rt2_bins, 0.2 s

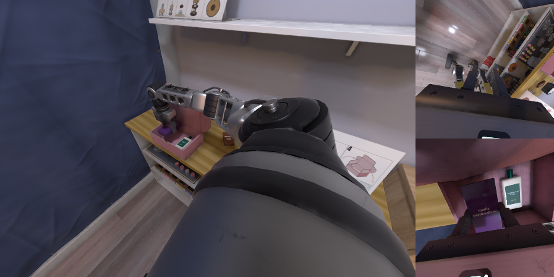R 517 -475 892, -1 -8 -100, -99 11 0, 58. L 354 175 940, 7 -40 -91, 16 -90 40, 30. Base. Head -62 44. Camera 79 -73 1352, 34 -64 -69, -88 -47 0

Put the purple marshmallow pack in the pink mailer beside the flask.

0 128 127 104 128 128 128 124 128 128 128 128 128 128 185 128 128 128 128 128
